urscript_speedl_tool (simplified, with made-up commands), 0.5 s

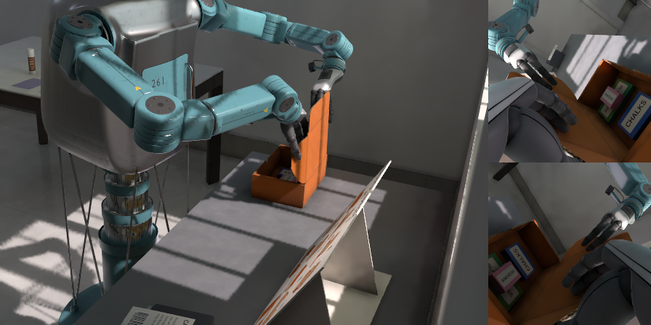R 166 596 1377, 31 95 9, 27 -17 95, 45, tips 13 16 124, 21 76 125, 5 76 125. L 248 596 1576, 15 95 -28, 50 17 85, 45, tips 13 -16 125, 21 -76 125, 5 -77 125. Base. Camera 763, 2 42 91, 100 -5 0

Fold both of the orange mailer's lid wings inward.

right: speedl(in_tool([0.016, 0.023, -0.005, -0.01, -0.12, 0.63]), a=5)
right: rq_move(138)
right: set_thumb([0.003, 0.000, 0.002])
right: set_index([0.000, 0.000, 0.000])
right: set_middle([-0.002, -0.001, 0.000])
left: speedl(in_tool([0.015, -0.024, -0.003, -0.01, -0.13, -0.63]), a=5)
left: rq_move(139)
left: set_thumb([0.002, 0.000, 0.000])
left: set_index([0.000, 0.000, 0.000])
left: set_middle([0.000, 0.000, 0.000])
set_base([0.000, 0.000, 0.000])
